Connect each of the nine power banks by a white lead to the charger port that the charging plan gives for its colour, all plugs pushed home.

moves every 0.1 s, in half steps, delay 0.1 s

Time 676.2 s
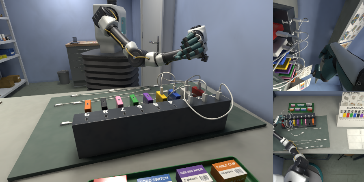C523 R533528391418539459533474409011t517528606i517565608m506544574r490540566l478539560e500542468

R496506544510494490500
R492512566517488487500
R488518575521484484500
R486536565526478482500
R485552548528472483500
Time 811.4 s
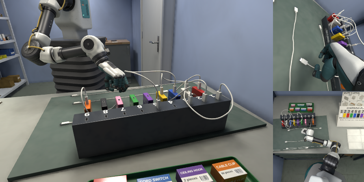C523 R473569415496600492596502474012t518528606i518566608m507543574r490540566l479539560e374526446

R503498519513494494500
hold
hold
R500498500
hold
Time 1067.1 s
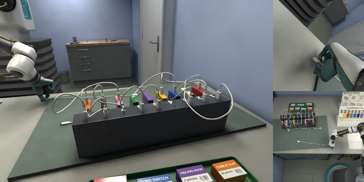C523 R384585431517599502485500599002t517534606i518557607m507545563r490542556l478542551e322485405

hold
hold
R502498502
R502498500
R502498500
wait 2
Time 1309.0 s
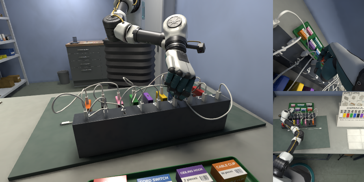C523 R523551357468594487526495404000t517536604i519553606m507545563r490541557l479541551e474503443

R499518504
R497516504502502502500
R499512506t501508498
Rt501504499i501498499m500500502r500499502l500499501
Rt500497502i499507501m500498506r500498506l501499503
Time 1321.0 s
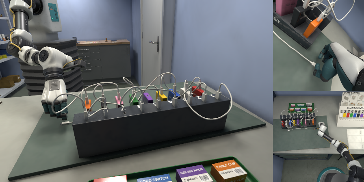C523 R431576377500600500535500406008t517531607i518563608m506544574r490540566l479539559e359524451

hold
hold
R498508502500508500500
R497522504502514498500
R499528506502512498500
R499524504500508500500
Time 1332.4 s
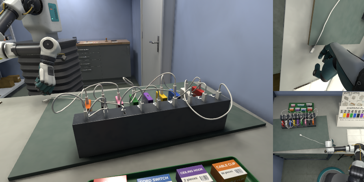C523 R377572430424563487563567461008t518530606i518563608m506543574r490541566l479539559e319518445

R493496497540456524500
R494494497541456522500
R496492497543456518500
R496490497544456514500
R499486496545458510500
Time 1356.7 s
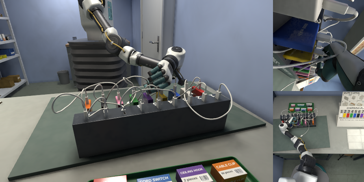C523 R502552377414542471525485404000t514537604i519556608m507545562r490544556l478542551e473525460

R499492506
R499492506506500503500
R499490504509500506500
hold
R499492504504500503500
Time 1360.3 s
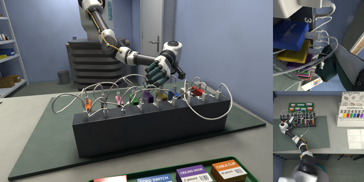C523 R502550377420552470523481405000t515537604i519556608m507545562r490544556l478542551e468527459

hold
R497498504495500505500
R499500504492502509500
R501504504490502512500
R501502504488502512500
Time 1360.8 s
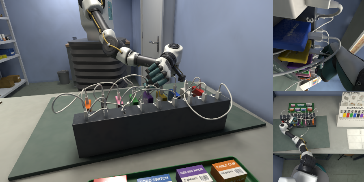C523 R502551377417547469524478405000t515537604i519556608m507545562r490544556l478542551e470527460

R499504504490500510500
R499502504490500508500
hold
R499498504497500504500
hold
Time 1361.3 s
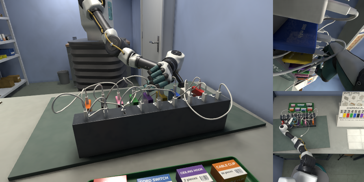C523 R502552378414539466525473407000t515537604i519556608m507545562r490544556l478542551e472526461

hold
hold
R498500502500504500500
R498504502500508500500
R500504502500510500500
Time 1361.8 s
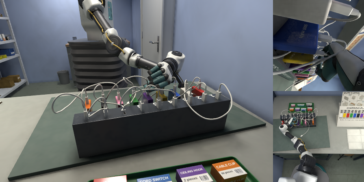C523 R502552378413539468523473406000t514538604i519556608m507545562r490544556l478542551e474525461

R499504504500510500500
R499504504
R497506504
hold
hold
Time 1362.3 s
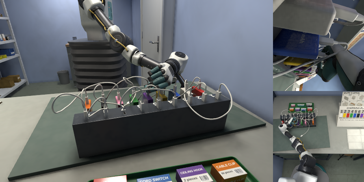C523 R502552378412539472519473406000t513538604i519556608m507545562r490544556l478542551e478522461

hold
R497506504500502500500
R497508504500504500500
R497510504500506500500
R497510504500506498500
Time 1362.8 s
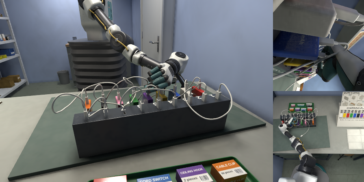C523 R502553378412539473516472405000t513538603i519556608m507545562r490544556l478542551e480520461

hold
hold
R497510506
hold
R497510506
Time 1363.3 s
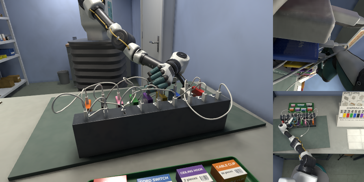C523 R502553378412541474515472405000t512539603i519556608m507545562r490544556l478542551e481519461

hold
hold
R497510506500496502500
R495508505498490502500
R495508505498484500500
R493508505498480498500
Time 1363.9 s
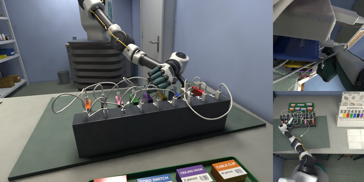C523 R503553377414540470519470406000t512539603i519556608m507545562r490544556l478542551e476524461

R495508507496480497500
R495508507496480499500
R497508507498482500500
R497508506500488500500
R497508506500494502500
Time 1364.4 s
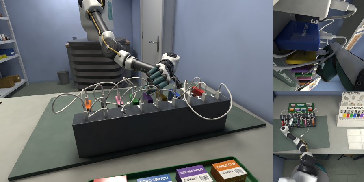C523 R502554377421542455533467411000t512539603i519557608m507545562r490544556l478542551e465531462

R497508506
hold
hold
R499500504
R497500504
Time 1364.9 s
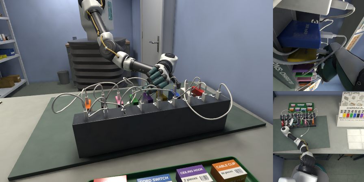C523 R502554377421541454534466412000t512539603i519557608m507545562r490544556l478542551e464531462

hold
R497500506t508519490i505477483
Rt507513494i504483488m500500503r500499502l501499502
Rt506501501i501497496m500499506r500498506
R497500504t505492503i499507499m500497509r500496507l501497507
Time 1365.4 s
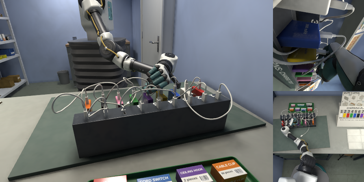C523 R502554377421541454534467412000t513538603i518557609m507544564r490543557l478542552e464531462

Rt505491503i499508499m500499508r500498507l500498504
Rt504491503i499508500m499500506r500499505l500499503
Rt501495501i499504500l500500502
Rt500499500i500501500r500500502
Ri500499500
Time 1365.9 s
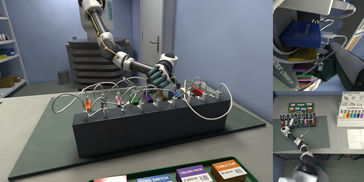C523 R502554377421541454534467412011t518528606i517566608m506543574r490540566l478539558e464531462

Rl500500502
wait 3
R505484507t500499501l501500500
R512470512
R521454516t500499500
R525446519501500496500
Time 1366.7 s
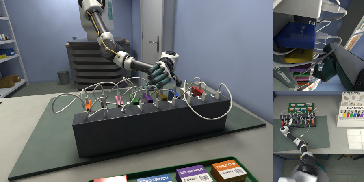C523 R505550379421541454534467412011t517528607i518565608m506543574r490540566l479539559e465531462

R521434520507500487500
R514428521512498478500
R507432520519496473500
R498444520522494470500
R492460521522490468500
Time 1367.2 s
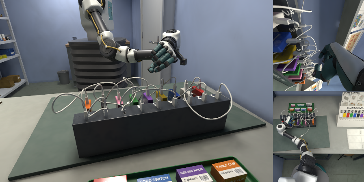C523 R509536383432560458531472409011t518528606i518565608m506543574r490540566l479539559e464529459

R486472522521488465500
R479484525517488463500
R476494530515488462500
R475502546519488465500
R476506563522486470500
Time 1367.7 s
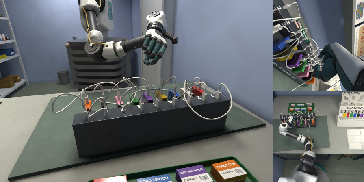C523 R505534390459583463533476409011t518528606i518565608m506543574r490540566l479539559e444527448

R478508573522486478500
R482510574523486486500
R488510563520490493500
R491506547515494497500
R497502526
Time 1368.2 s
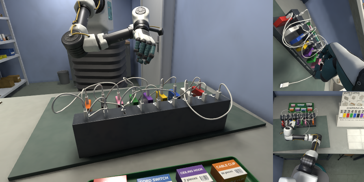C523 R501537407473593475540487409011t518528606i518565608m506543574r490540566l479539559e427518439

hold
hold
hold
hold
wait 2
R506498503
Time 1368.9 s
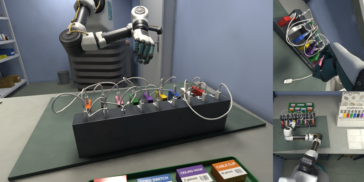C523 R501537408473593476540488409011t518528606i518565608m506543574r490540566l479539559e427517439

hold
hold
R502498502
hold
R502498502
R503504505500496500500
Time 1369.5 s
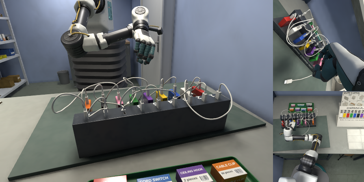C523 R502537408473593476540488409011t518528606i518565608m506543574r490540566l479539559e428519440

R504520511502490500500
R502538521506486499500
R500554531508480500500
R498560534511478498500
R495558536511480498500
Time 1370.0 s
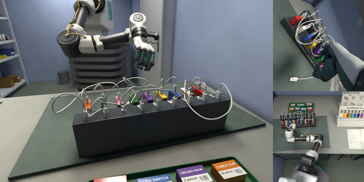C523 R502548412476594477552492415011t518528606i518565608m506543574r490540566l479539559e421519441

R496548532509484498500
R497536528509486498500
R498522520
R500510510502496500500
hold
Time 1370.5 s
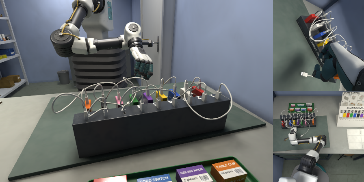C523 R501557418480596480560496420011t518528606i518565608m506543574r490540566l479539559e415519442

hold
R504498503
R505498505 B500500499
R511498506500498500500 B500500496
R517496509500496500500 B499500493
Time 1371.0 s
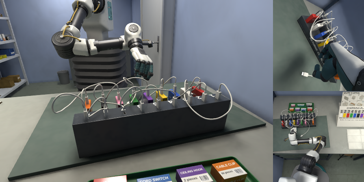C523 R501557418480596480560496420011t518528606i518565608m506543574r490540566l479539559e416521444

R524498515500496500500 B498499490
R529496518500496500500 B498499488
R533498518500494500500 B498499485
R539498520500492500500 B498499483
R544498525500492500500 B498499481
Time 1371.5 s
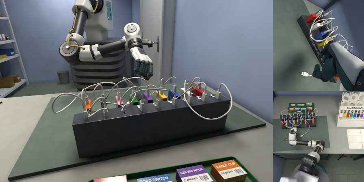C523 R500557418480596481560497420011t518528606i518565608m506543574r490540566l479539559e419533455

R546498525500492500500 B498499480
R548498527500490500500 B497499479
R550496528498490500500 B497499478
R552496528498490500500 B497499478
R552496528500490500500 B497498477
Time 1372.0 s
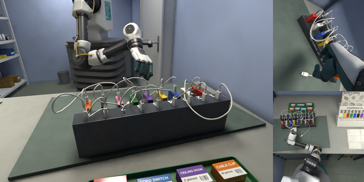C523 R501557418479596481560497420011t518528606i518565608m506543574r490540566l479539559e426543469

R552498528500490500500 B497498477
R548498525500490500500 B498499478
R546498525500490500500 B498499480
R544496525500492500500 B498499481
R540496524498492498500 B498499482
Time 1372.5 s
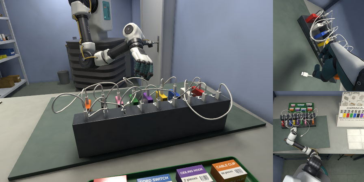C523 R501557418479596481560497420011t518528606i518565608m506543574r490540566l479539559e432545479

R533496518498494500500 B498499485
R528498515500494500500 B498499487
R524498515 B498500489
R516498511500496500500 B499500492
R513496508 B500500496
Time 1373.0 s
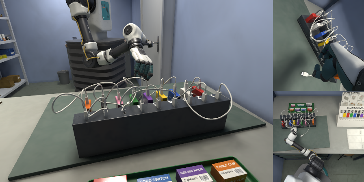C523 R501557418479596481560497420011t518528606i518565608m506543574r490540566l479539559e435545484

hold
hold
hold
hold
hold
R488510490501496496500
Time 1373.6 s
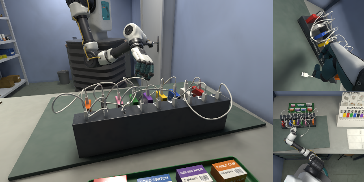C523 R501557418479596481560497420011t518528606i518565608m506543574r490540566l479539559e436545484

R476526477504490491500
R459540470511482484500
R450544474516476481500
R447538488520476481500
R455528504523480484500
